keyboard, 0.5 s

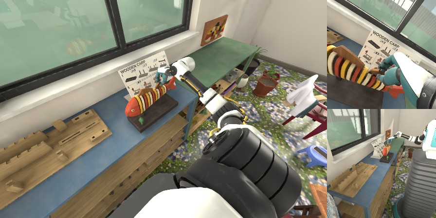R -24 503 645, -27 96 3, -66 -21 72, 4, tips 15 36 124, 24 55 125, 6 55 125, -10 40 62, -20 37 57. Base. Head -43 49. Camera 740, 0 76 65, 100 0 0

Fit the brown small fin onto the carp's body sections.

> d3 f4 s4 x4
